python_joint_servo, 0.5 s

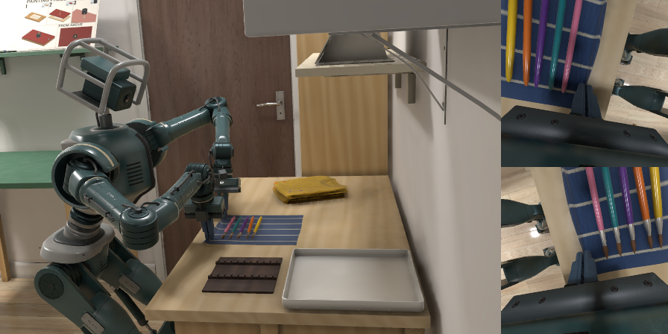R joints 71 43 -73 126 83 -86 -9, 351 -81 15, 1 27 -96, 100 0 1, 2. L joints 112 43 -118 126 -80 55 -14, 351 98 15, 0 -27 -96, -100 0 0, 2. Torso joints 258. Base. Camera 775 -1588 591, -18 95 -24, 98 17 -6
right.servo_j([1.247, 0.742, -1.281, 2.199, 1.446, -1.495, -0.160])
right.gripper.move(0.002)
left.servo_j([1.959, 0.745, -2.066, 2.201, -1.395, 0.966, -0.236])
left.gripper.move(0.002)
torso.move(0.258)
base.move(0.000, 0.000, 0.000)

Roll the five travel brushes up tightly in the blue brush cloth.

right.servo_j([1.241, 0.741, -1.286, 2.196, 1.446, -1.494, -0.162])
right.gripper.move(0.004)
left.servo_j([1.954, 0.742, -2.069, 2.197, -1.393, 0.967, -0.239])
left.gripper.move(0.001)
